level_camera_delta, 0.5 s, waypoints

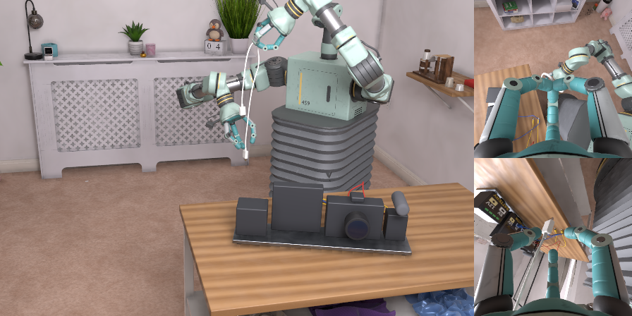R 39 682 1885, 42 80 -43, 69 2 72, 43, tips 0 -30 146, 26 15 146, -25 15 146. L 67 323 1830, -68 71 19, -29 -50 81, 0, tips 0 8 133, 6 -4 133, -7 -4 133. Base. Camera 854, 1 36 93, 100 -2 0

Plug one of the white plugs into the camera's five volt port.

R532525486524535501501t500500500i500500501m499500501 L500500500500500500512t500484486i480513479m522512478 B500500500
